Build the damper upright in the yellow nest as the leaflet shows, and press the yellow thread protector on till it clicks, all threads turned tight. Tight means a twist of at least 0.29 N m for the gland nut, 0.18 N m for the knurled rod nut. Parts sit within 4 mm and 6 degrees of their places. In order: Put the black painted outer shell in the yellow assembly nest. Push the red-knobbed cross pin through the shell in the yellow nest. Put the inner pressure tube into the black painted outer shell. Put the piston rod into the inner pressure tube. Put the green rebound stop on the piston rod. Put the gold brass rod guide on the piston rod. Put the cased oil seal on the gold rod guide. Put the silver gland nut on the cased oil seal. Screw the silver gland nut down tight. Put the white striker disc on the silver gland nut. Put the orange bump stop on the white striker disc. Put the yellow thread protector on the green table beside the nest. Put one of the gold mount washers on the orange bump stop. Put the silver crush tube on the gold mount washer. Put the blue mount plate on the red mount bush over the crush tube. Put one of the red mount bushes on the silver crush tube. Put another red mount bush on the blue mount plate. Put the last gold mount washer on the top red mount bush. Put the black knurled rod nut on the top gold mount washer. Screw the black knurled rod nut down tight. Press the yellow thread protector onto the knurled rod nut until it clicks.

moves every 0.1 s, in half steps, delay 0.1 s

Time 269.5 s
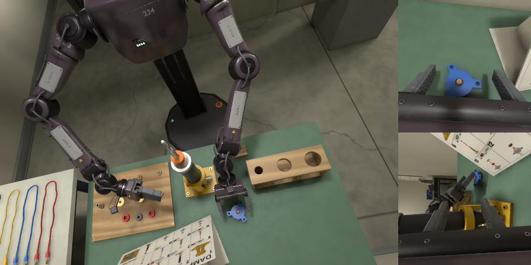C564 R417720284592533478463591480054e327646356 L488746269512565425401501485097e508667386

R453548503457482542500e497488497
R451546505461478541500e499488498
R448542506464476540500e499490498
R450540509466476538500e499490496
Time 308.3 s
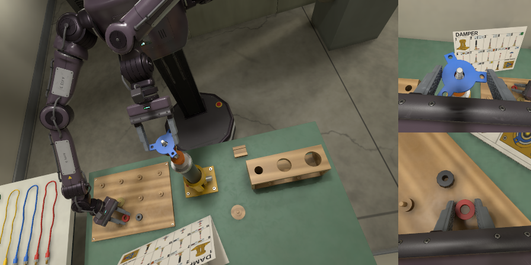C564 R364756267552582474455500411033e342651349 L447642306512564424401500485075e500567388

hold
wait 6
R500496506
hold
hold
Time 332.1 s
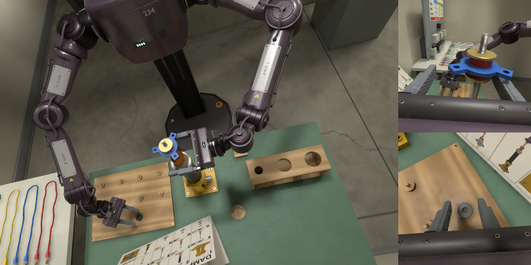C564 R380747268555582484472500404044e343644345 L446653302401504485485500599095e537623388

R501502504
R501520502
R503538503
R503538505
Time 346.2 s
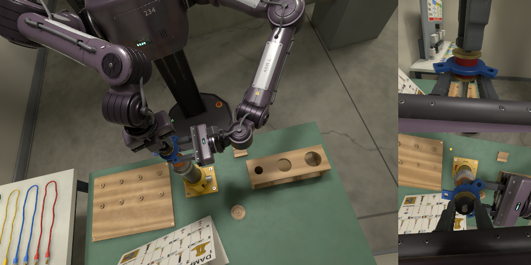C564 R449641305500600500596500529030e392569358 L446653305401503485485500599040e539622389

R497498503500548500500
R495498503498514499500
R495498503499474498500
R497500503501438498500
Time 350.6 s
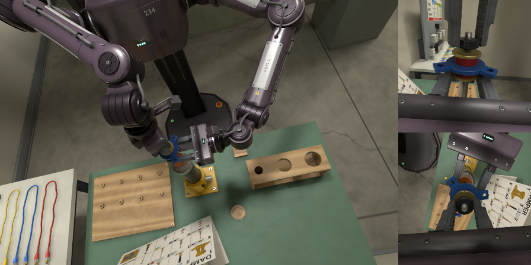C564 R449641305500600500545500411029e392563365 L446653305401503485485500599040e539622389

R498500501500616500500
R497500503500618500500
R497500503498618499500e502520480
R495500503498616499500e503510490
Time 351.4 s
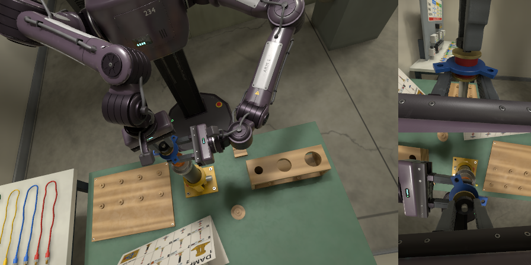C564 R449641305500600500403500475029e391568359 L446653305401503485485500599040e539622389

R498500501498616499500e505504497
R496500501498616499500e505506497
R495500503501618498500e505504497
R496500501501618498500e505506497
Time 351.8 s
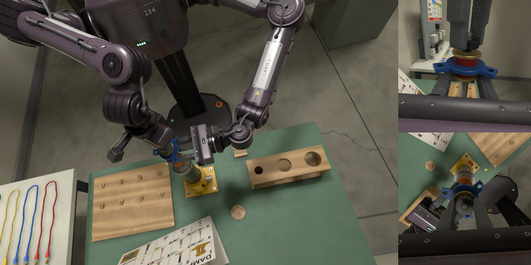C564 R449641305500600500420500560029e392568359 L446653305401503485485500599040e539622389

R496500501500616500500e507504498
R498500501500618500500e507504498
R497500503498618499500e505504497
R497500503498616499500e505506497
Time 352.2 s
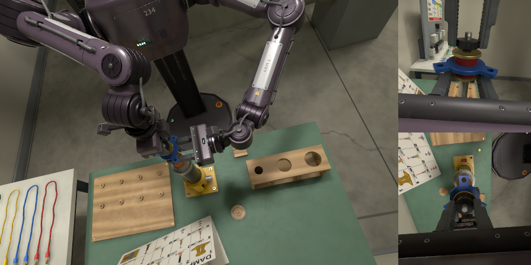C564 R449641305500600500497500600029e391568359 L446653305401503485485500599040e539622389

R496500501500616500500e507504498
R496500501500618500500e507504498
R496500501500618500500e505506495
R497500503500614500500e505508495
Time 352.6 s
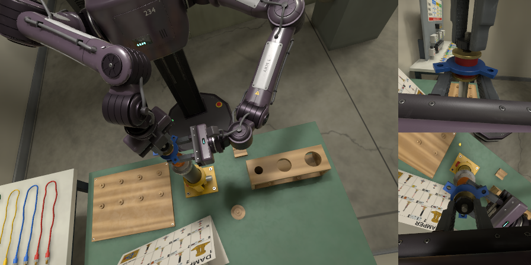C564 R449641305500600500576500565029e391568359 L446653305401503485485500599040e539622389

R497500503500600500500
R497500503500580500514
R498500501500548500500
R497500503500514500500
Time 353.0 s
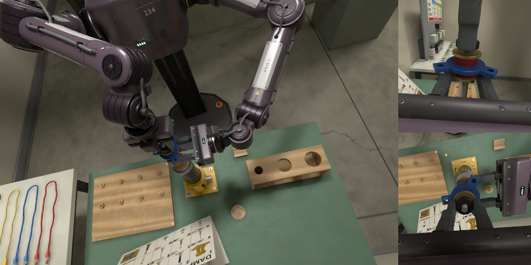C564 R449641305500600500600500507029e391570357 L446653305401503485485500599040e539622389

R497500503498474499500
R497500503499436498500e502488513
R495498503501408498500
R495498503500400500500
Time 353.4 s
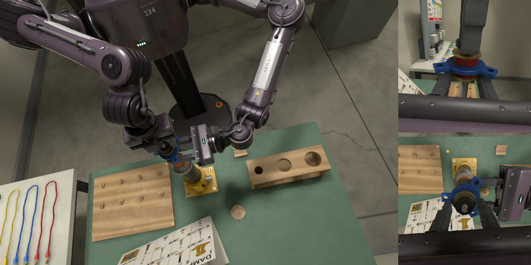C564 R449642305500600500595500532043e391569358 L446653305401503485485500599040e539622389

R498498501500434500500
R498500501500476500500
hold
hold
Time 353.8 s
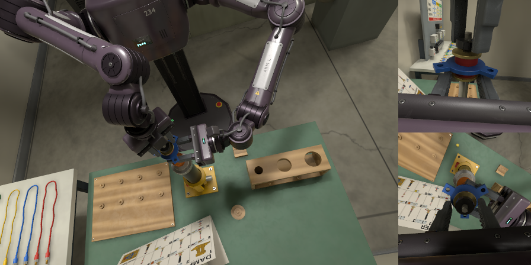C564 R449641305500600500575500566043e391567361 L446653305401503485485500599040e539622389

R497498503500452500500
R497498503500402500500
R497498503500386500500e508494509
R495500503500384500500e504502499
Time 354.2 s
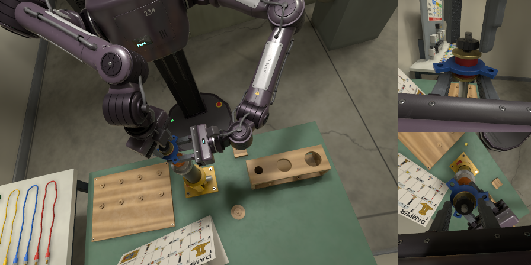C564 R449641305500600500536500593043e392565363 L446653305401503485485500599040e539622389

R496500501498382499500e505504497
R496500501500382500500e506504500
R498498501500384500500e508502500
R498500501500384500500e507504498
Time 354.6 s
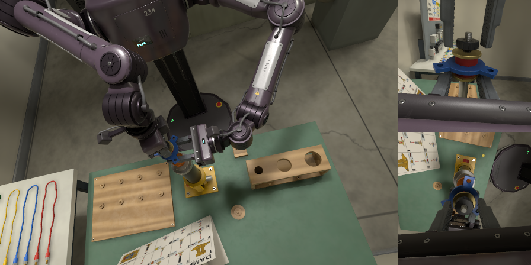C564 R449641305500600500450500587043e392564363 L446653305401503485485500599040e539622389

R497500503500382500500e505504497
R497500503500384500500e506504500
R498498501500384500500e508504500
R498498501500384500500e506502500
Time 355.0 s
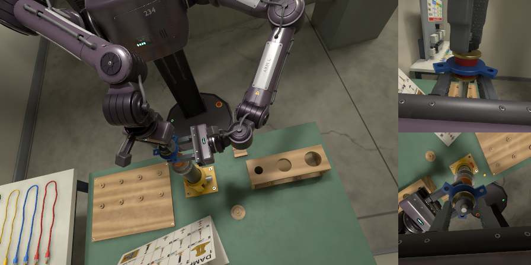C564 R449642305500600500401500516043e392564364 L446653305401503485485500599040e539622389

R498498501501384498500e502502499
R498500501501382498500e504504499
R495498503500382500500e504504499
R497498503500382500500e505504497
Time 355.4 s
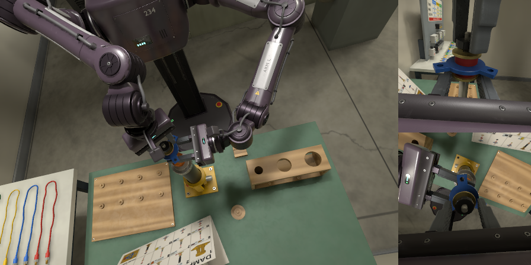C564 R449641305500600500426500433043e392564364 L446653305401503485485500599040e539622389

R498500501500384500500e505504497
R498500501500384500500e507506498
R497498503500384500500e505506497
R497498503500384500500e505506497
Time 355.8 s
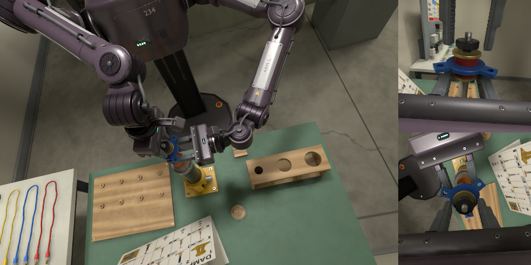C564 R449641305500600500506500400043e392563364 L446653305401503485485500599040e539622389

R496500501500384500500
R496500501500386500500
R497498503500400500500
R497498503500420500475
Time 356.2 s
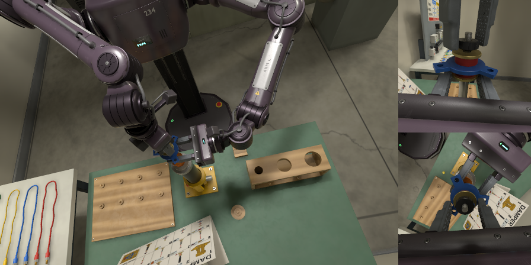C564 R449641305500600500580500440043e392562367 L446653305401503485485500599040e539622389

R498500501500452500500
R498500501501486498500
R498500501501528498500
R496500501500564500500e500518477
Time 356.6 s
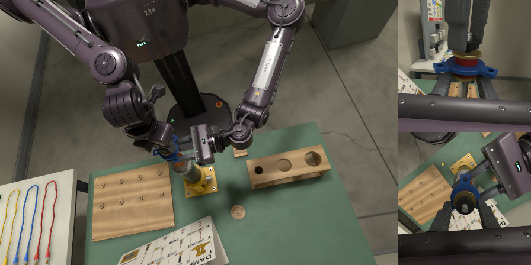C564 R449641305500600500593500462038e393560369 L446653305401503485485500599040e539622389

R496500501500592500500
R498500501500610500500
R498500501500616500500
R498500501500616500500
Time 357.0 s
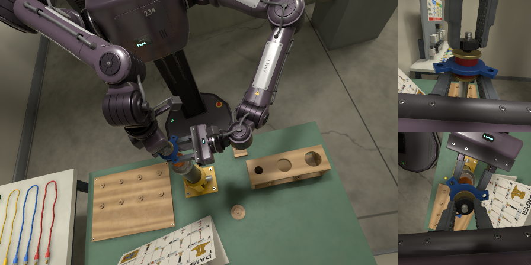C564 R449641305500600500544500410029e392563365 L446653305401503485485500599040e539622389

R495500503500616500500
R495500503498616499500
R495500503500616500500e503518482
R498500501501616498500e506508493
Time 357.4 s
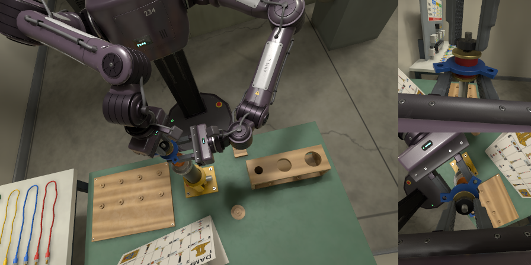C564 R449641305500600500458500409029e391568359 L446653305401503485485500599040e539622389

R498500501500618500500e505506497
R497500503500618500500e507504498
R497500503500618500500e507504498
R497500503500616500500e509506498
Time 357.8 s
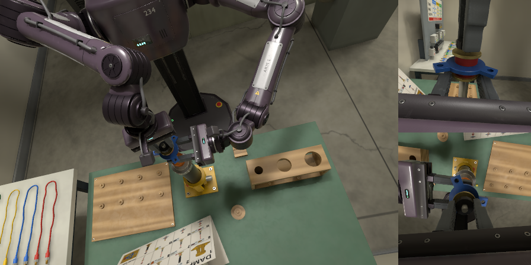C564 R449642305500600500406500465029e391568359 L446653305401503485485500599040e539622389

R497500503500616500500e507506498
R498500501500618500500e506504500
R498500501500618500500e504506499
R498500501498616499500e505504497
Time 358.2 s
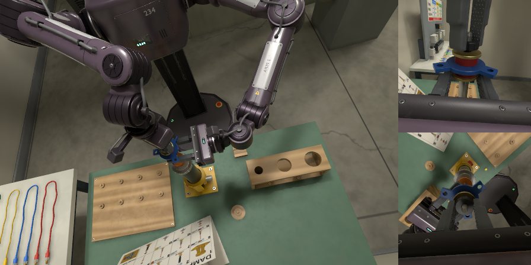C564 R449642305500600500420500560029e392568359 L446653305401503485485500599040e539622389

R498500501498616499500e503506497
R496500501499618498500e503504497
R496500501501618498500e503504497
R496500501500610500500e505506497
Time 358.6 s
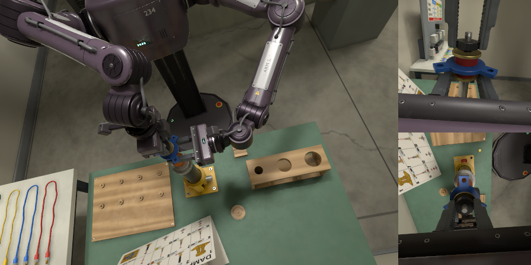C564 R449642305500600500497500600029e391568359 L446653305401503485485500599040e539622389

R497498503500568500500
R497498503
hold
hold
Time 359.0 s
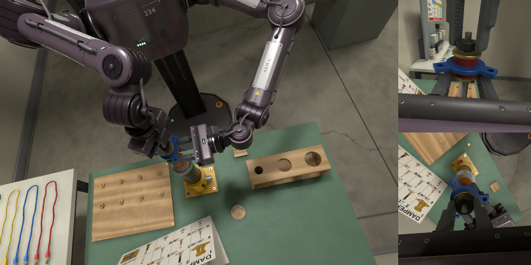C564 R449642305500600500537500593029e391569358 L446653305401503485485500599040e539622389

R497498503500550500500e508504500
R497498503500600500500e506504500
R497500503500616500500e506504500
R498500501498614499500e505506497
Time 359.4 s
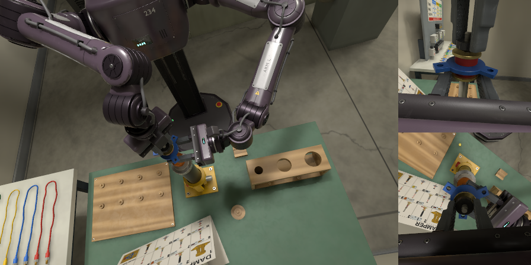C564 R449642305500600500576500565029e391569358 L446653305401503485485500599040e539622389

R498498501498598499500
R496498501501578498514
R496498501501548498500e504510493
hold
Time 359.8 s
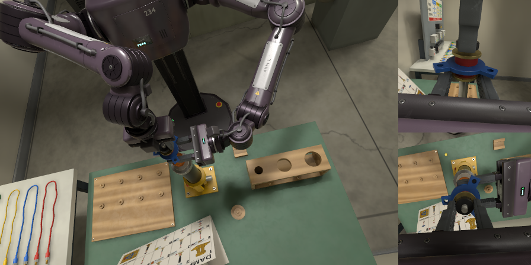C564 R449642305500600500600500503029e391570357 L446653305401503485485500599040e539622389

R496498505500474500500
R497500503500436500500
R497500503500408500500
R497500503500392500500
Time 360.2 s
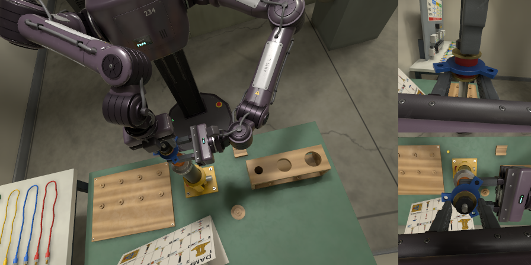C564 R449642305500600500595500532043e391569358 L446653305401503485485500599040e539622389

R498500501498384499500e508480523
R498500501500382500500
R495498503500384500500e507496506
R495498503500384500500e504504495
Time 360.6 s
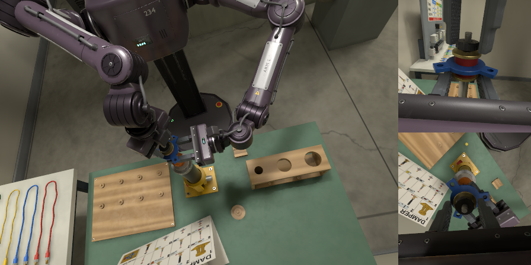C564 R449642305500600500546500589043e392565363 L446653305401503485485500599040e539622389

R496500501500384500500e504506495
R498500501500384500500e507506498
R497500503500384500500e506504500
R497498503500384500500e506502500
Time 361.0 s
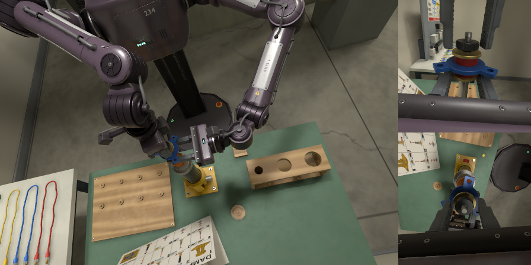C564 R449642305500600500450500587043e392565363 L446653305401503485485500599040e539622389

R498498501500384500500e506504500
R498498501500382500500e507506498
R498500501500382500500e505504497
R498500501500384500500e505504497
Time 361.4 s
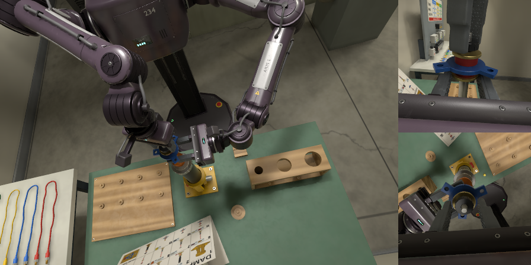C564 R449642305500600500401500516043e392564363 L446653305401503485485500599040e539622389

R496500501500384500500e505506497
R497498503501382498500e504504499
R497498503501382498500e504502499
R498498501500384500500e506502500
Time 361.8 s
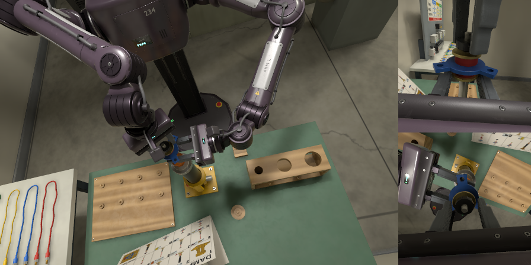C564 R449642305500600500426500433043e392564364 L446653305401503485485500599040e539622389

R498500501500384500500e509504498
R497500503500382500500e505506497
R495498503500384500500e505506497
R496498501500384500500e506502500
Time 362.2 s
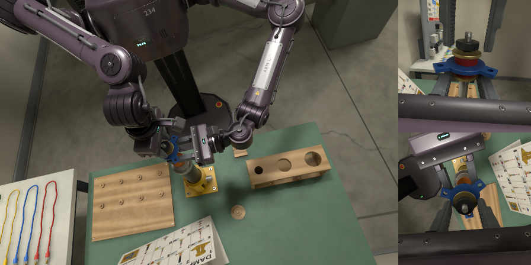C564 R449642305500600500506500400043e392564364 L446653305401503485485500599040e539622389

R498500501500384500500e506502500
R497500503500386500500
R497498503500400500500
R498498501500420500475
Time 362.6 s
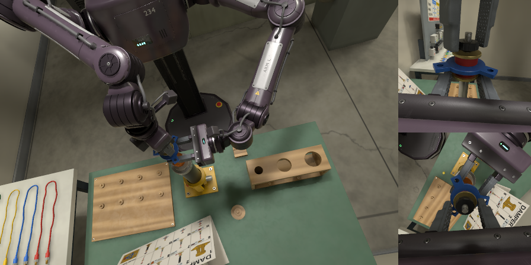C564 R449642305500600500580500439043e392563365 L446653305401503485485500599040e539622389

R498500501500452500500
R498500501501486498500
R496498501501528498500
R496498501500564500500e502518478
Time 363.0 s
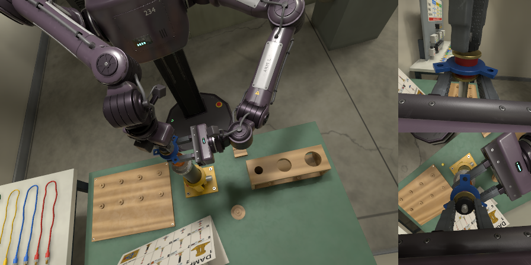C564 R449642305500600500593500462030e393561368 L446653305401503485485500599040e539622389

R498498501500592500500
R497498503500608500500
R497498503500616500500
R497498503500618500500
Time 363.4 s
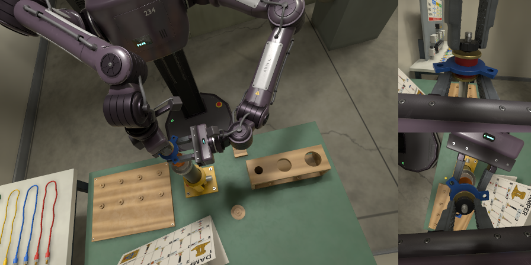C564 R449642305500600500545500410030e392564363 L446653305401503485485500599040e539622389

R497498503498616499500
R497498503498616499500e504522480
R498498501501616498500e507512491
R498498501501608498500e507504498
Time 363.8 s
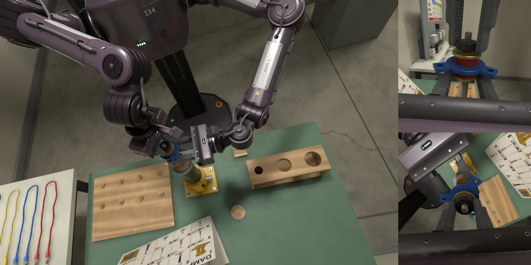C564 R449642305500600500468500405030e391568358 L446653305401503485485500599040e539622389

R497498503500568500500
hold
hold
hold
